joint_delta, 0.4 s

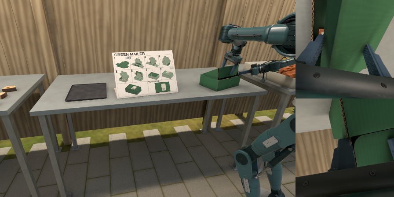R joints 35 57 -79 122 -24 -45 86, 461 -154 98, 86 32 -40, -35 94 -1, 0. L joints 87 4 -102 79 74 -74 -10, 508 -46 129, 27 1 -96, 96 1 27, 74. Torso joints 422. Base. Camera -286 1120 475, 78 -47 -42, -51 -86 1

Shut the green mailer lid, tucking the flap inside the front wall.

R503497495495513500493501 L478492528448579468430513 B500500500
